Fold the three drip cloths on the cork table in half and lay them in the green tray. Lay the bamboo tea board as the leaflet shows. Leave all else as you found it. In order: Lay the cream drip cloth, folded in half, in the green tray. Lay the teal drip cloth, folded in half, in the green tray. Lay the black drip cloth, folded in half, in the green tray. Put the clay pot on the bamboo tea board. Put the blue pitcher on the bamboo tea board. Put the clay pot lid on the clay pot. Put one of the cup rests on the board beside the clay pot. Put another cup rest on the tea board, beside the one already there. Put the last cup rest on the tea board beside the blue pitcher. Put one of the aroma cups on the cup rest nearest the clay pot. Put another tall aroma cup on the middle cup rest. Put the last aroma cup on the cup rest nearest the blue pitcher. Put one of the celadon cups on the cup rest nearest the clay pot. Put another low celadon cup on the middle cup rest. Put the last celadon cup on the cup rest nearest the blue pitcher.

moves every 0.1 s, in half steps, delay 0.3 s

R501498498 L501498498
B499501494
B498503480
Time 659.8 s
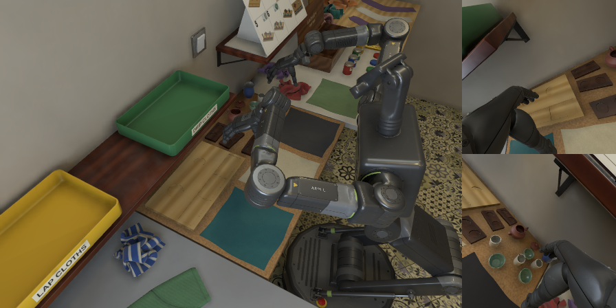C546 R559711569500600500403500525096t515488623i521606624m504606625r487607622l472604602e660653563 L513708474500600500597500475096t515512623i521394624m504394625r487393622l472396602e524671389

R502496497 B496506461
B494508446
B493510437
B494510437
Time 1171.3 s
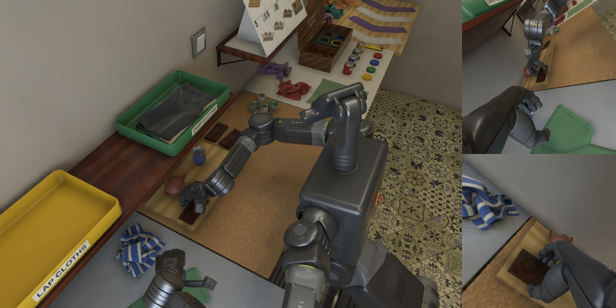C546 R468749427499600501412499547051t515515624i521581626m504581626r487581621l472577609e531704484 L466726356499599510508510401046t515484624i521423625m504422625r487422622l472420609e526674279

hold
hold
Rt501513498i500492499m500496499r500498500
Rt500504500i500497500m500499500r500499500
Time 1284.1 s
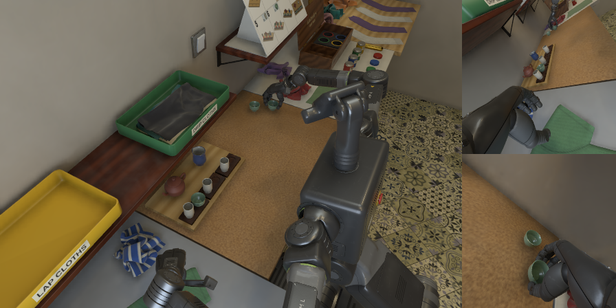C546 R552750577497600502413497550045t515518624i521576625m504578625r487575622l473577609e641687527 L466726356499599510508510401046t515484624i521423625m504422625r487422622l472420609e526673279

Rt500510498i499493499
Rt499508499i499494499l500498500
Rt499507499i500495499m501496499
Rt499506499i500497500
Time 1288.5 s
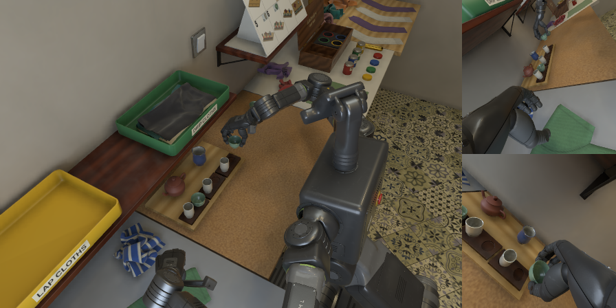C546 R504728488497600501406497535042t515519624i521574626m504578626r487572622l473573609e588694534 L466726356499599510508510401046t515484624i521423625m504422625r487422622l472420609e526673279

R464498438
R464498438
R464502438
R463504440
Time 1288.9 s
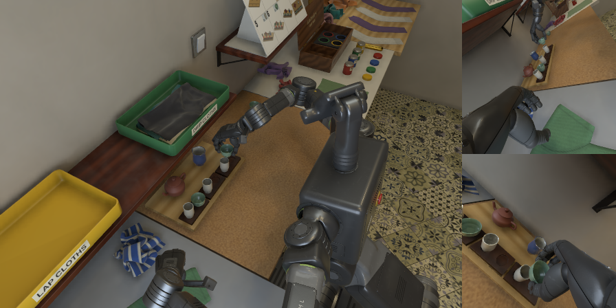C546 R496727476497600501406497535042t515519624i521574626m504578626r487572622l473573609e573695528 L466726356499599510508510401046t515484624i521423625m504422625r487422622l472420609e526673279

R468508449
R481510468
R492514484
R496520489
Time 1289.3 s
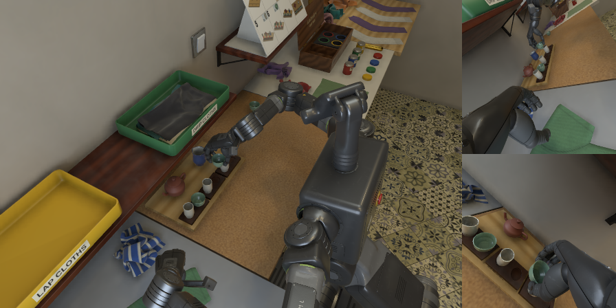C546 R489728464497600501406497535042t515519624i521574626m504578626r487572622l473573609e559695521 L466726356499599510508510401046t515484624i521423625m504422625r487422622l472420609e526673279

R498524489e492506491
R498526493
R501526498
R503530500
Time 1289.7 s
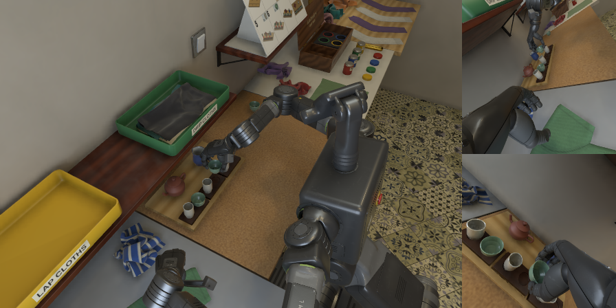C546 R486732460497600501406497535042t515519624i521574626m504578626r487572622l473573609e554697517 L466726356499599510508510401046t515484624i521423625m504422625r487422622l472420609e526673279

R503528502
R503524502
R502520501
R503514500
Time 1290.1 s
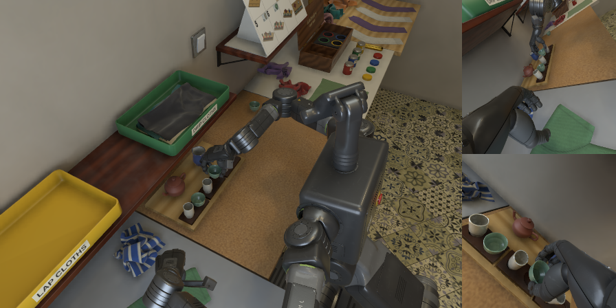C546 R486737459497600501406497535042t515519624i521574626m504578626r487572622l473573609e554699516 L466726356499599510508510401046t515484624i521423625m504422625r487422622l472420609e526673279

R502508501
R502502501
hold
hold
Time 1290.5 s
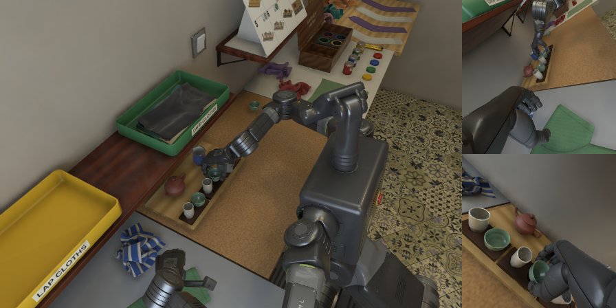C546 R486741459497600501406497535042t515519624i521574626m504578626r487572622l473573609e555702516 L466726356499599510508510401046t515484624i521423625m504422625r487422622l472420609e526673279

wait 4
R504496501
hold
R503496502
hold
hold
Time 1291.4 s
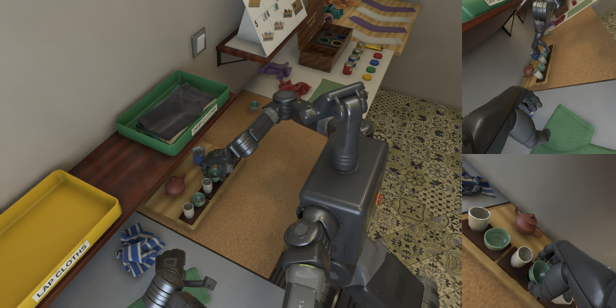C546 R486742459497600501406497535042t515519624i521574626m504578626r487572622l473573609e555702516 L466726356499599510508510401046t515484624i521423625m504422625r487422622l472420609e526673279

hold
R504500501
R504504501
R504508501
R502508501
R502506501
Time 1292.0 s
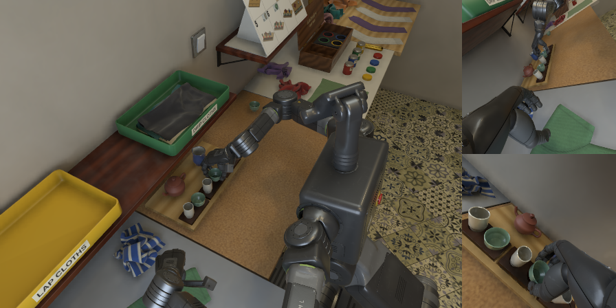C546 R486742459497600501406497535042t515519624i521574626m504578626r487572622l473573609e555702517 L466726356499599510508510401046t515484624i521423625m504422625r487422622l472420609e526673279

R502506501
hold
R503502502
hold
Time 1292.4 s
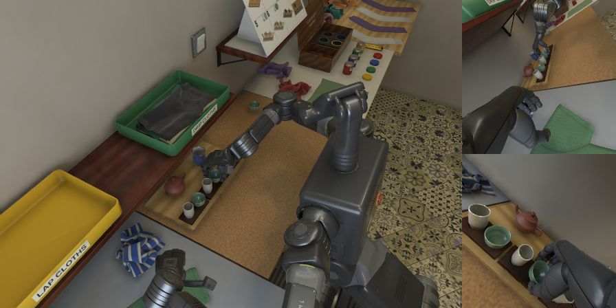C546 R486744459497600501406497535042t515519624i521574626m504578626r487572622l473573609e556703517 L466726356499599510508510401046t515484624i521423625m504422625r487422622l472420609e526673279

R503500500
hold
hold
hold
Rt500502500i500499500
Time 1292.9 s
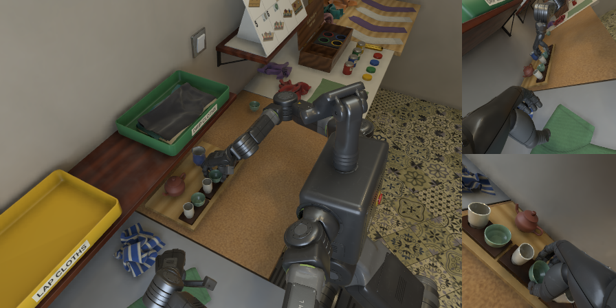C546 R487744459497600501406497535042t515519624i521574626m504578626r487572622l473573609e556704517 L466726356499599510508510401046t515484624i521423625m504422625r487422622l472420609e526673279

Rt500499500i500499500m500499500r500499500
Ri500501500m500501500r500501500l500501500
Rt500499500i500502500m500502500r500502500l500502500
Rt500499500
hold
Rt500496500i500504500m500502500r500504500l500504500
Rm500501500r500507500l500507500
R502496501m500499500r500506500l500507500
hold
Rt500497500i500503500m500502500r500503500l500504500
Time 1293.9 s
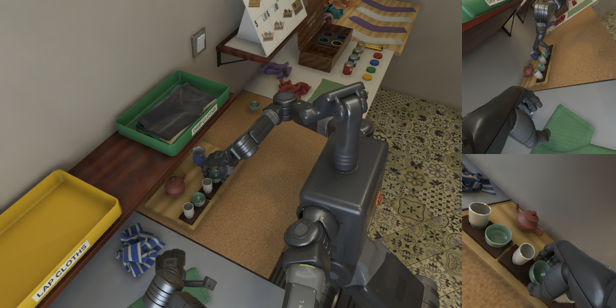C546 R487744459497600501406497535049t515516624i521578626m504581626r487576622l473577609e556704517 L466726356499599510508510401046t515484624i521423625m504422625r487422622l472420609e526673279

hold
hold
hold
Rt500497501i500503500m500503500r500503500l500502500
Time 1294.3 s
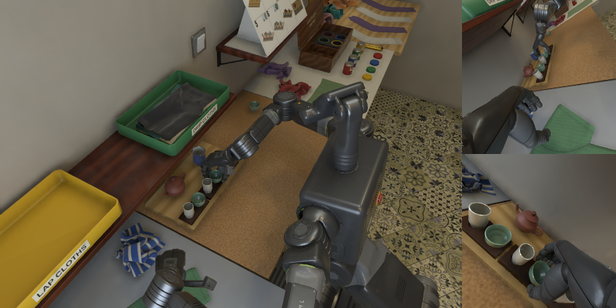C546 R486744459497600501406497535053t515513624i521581626m504581626r487582622l472584609e556704517 L466726356499599510508510401046t515484624i521423625m504422625r487422622l472420609e526673279

Rt500497501
Rt500498500l500502500
hold
Rr500501500l500501500
Rt500499500
hold
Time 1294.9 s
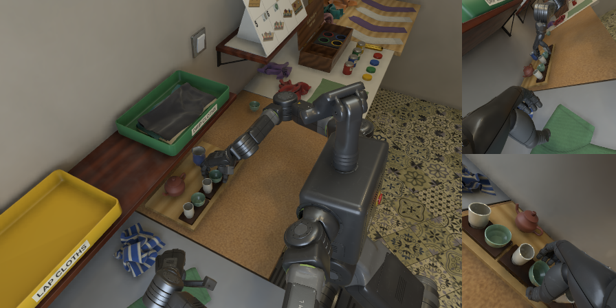C546 R486744459497600501406497535061t515509625i521585626m504585626r487585622l472587609e556704517 L466726356499599510508510401046t515484624i521423625m504422625r487422622l472420609e526673279

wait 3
R502482501i500501500
R503464502m500501500l500501500
R506442505e496464505
R512434511
R521444528
R531468546501502498500
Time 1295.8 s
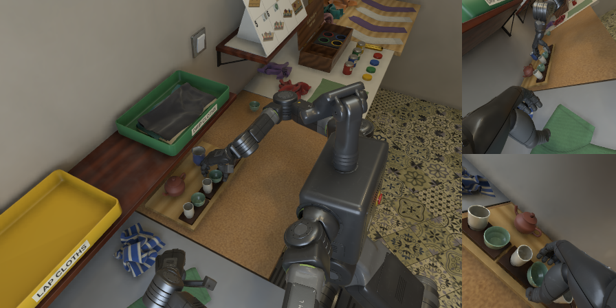C546 R486741460497600501406496535062t515508625i521586626m504585626r487586622l472588609e555702517 L466726356499599510508510401046t515484624i521423625m504422625r487422622l472420609e526673279

R539486562
R541492566500504500500
R543496570
R544498571500504500500e577494538
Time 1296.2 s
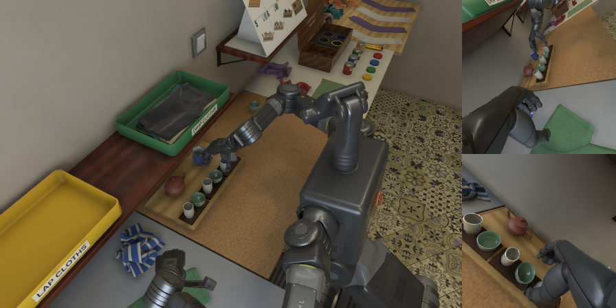C546 R490732464497600501406497535063t515508625i521586626m504586626r487586622l472589609e559696521 L466726356499599510508510401046t515484624i521423625m504422625r487422622l472420609e526673279

R545498574500504500500e581490536
R546498572500504500500
R542498571500504500500
R540500570500504500500t500499500r501501500
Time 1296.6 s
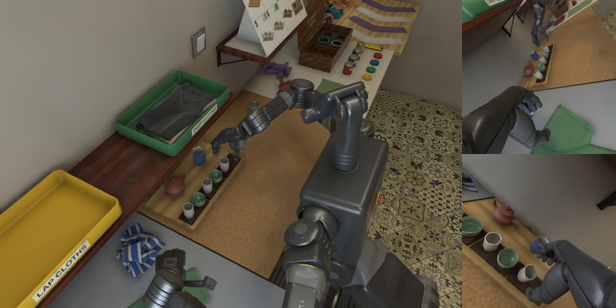C546 R498731478497600501407497537063t515508625i521586626m504586626r487586622l472589609e573696528 L466726356499599510508510401046t515484624i521423625m504422625r487422622l472420609e526673279

R537502570500504500500
R536504572r500501500
R533508572500502500500
R532508574500504500500i500501500
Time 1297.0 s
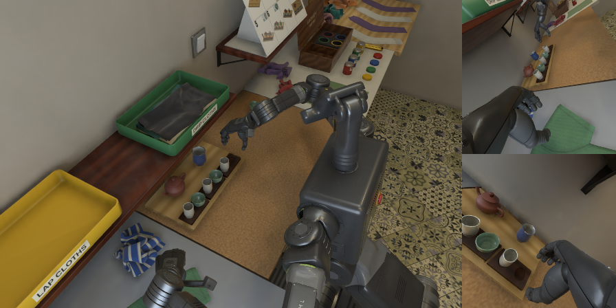C546 R506731492497600502408496540063t515508625i521586626m504586626r487586622l472589609e589695534 L466726356499599510508510401046t515484624i521423625m504422625r487422622l472420609e526673279

R529510574500504500500
R528510576500504500500e564486498
R526512575
R526512575500504500500m500501500
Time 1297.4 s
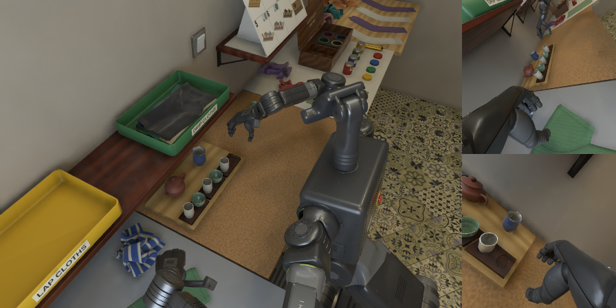C546 R512732506497600502409496542064t515507625i521586626m504586626r487587622l472589609e604694535 L466726356499599510508510401046t515484624i521423625m504422625r487422622l472420609e526673279

R525514574
R522512577500504500500
R524510575
R524510575500504500500
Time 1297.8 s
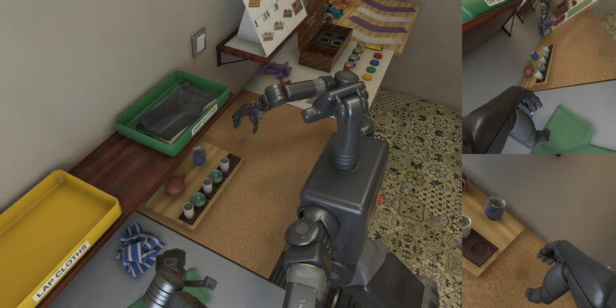C546 R517735520497600502410497544064t515507625i521587626m504586626r487587622l472589609e616692535 L466726356499599510508510401046t515484624i521423625m504422625r487422622l472420609e526673279

R524510575
R521510576502504501500t500499500r500501500l500501500
R518510576502504501500
R516510575
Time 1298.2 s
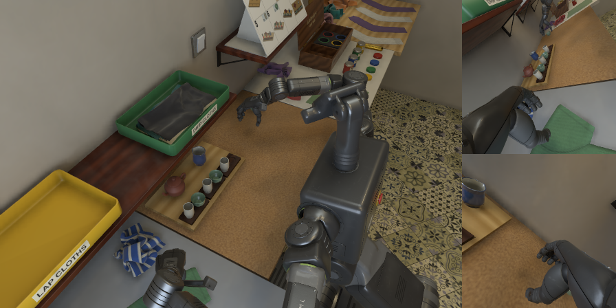C546 R522737535497600502411497546064t515507625i521587626m504587626r487587622l472589609e624691533 L466726356499599510508510401046t515484624i521423625m504422625r487422622l472420609e526673279

R515510576500502500500
R515510576500504500500
R514510578
R512510577i500501500m500501500
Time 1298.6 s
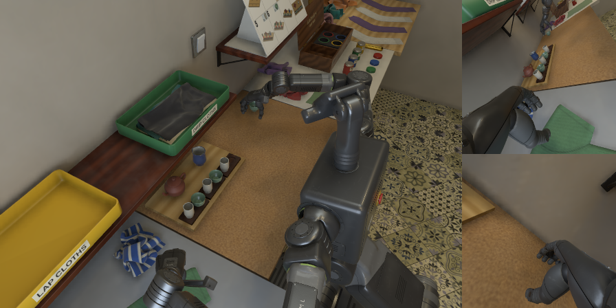C546 R526739550497600502412497547065t515507625i521587626m504587626r487588622l472590609e627691533 L466726356499599510508510401046t515484624i521423625m504422625r487422622l472420609e526673279

R508508569502502501500
R507508558502504501500
R506506545
R504504531
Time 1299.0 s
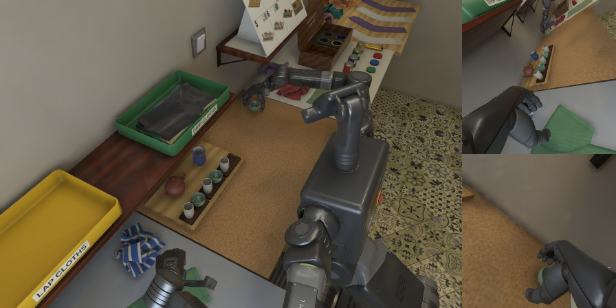C546 R528742565497600501413497549065t515506625i521587626m504587626r487588622l472590609e627692533 L466726356499599510508510401046t515484624i521423625m504422625r487422622l472420609e526673279

R502500517
hold
hold
hold
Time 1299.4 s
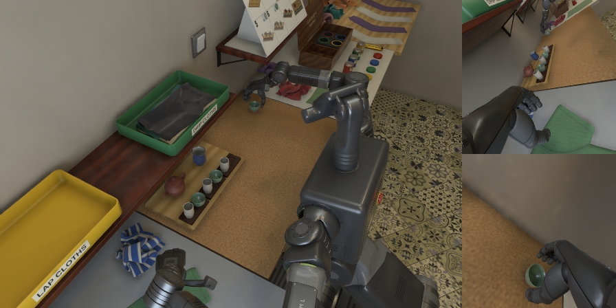C546 R529743575497600502414496550066t515506625i521587626m504588626r487588622l472590609e625693533 L466726356499599510508510401046t515484624i521423625m504422625r487422622l472420609e526673279

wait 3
Re499492502
R498498499
R498498499
hold
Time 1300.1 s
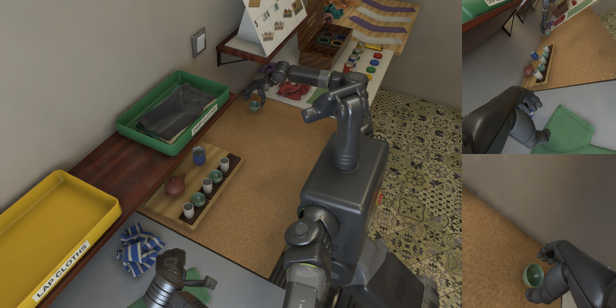C546 R529743576497600502414496550066t515506625i521587626m504588626r487588622l472590609e624693533 L466726356499599510508510401046t515484624i521423625m504422625r487422622l472420609e526673279

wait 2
R500502500
R500506500m500499500
R503510500t500504500i500499500
R503512500t500501500r500499500l501499500
